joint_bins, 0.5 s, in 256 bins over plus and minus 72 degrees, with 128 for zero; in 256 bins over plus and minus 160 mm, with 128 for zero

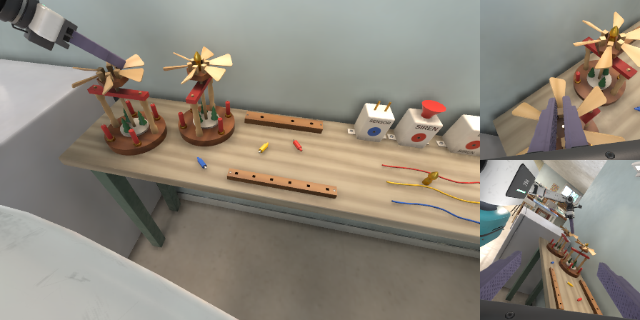R joints -6 51 34 108 -37 94 -85, 327 -279 264, 8 99 -7, 90 -4 43, 128. L joints 100 92 -82 90 -76 68 -21, 505 531 224, 63 -20 -75, -31 -95 -1, 11. Torso joints 260. Base. Head 24 49. Camera 141 32 466, 60 27 -75, 41 -91 0

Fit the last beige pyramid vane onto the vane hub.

128 128 128 128 128 128 128 255 128 128 128 128 128 128 128 51 128 128 128 128 128 128
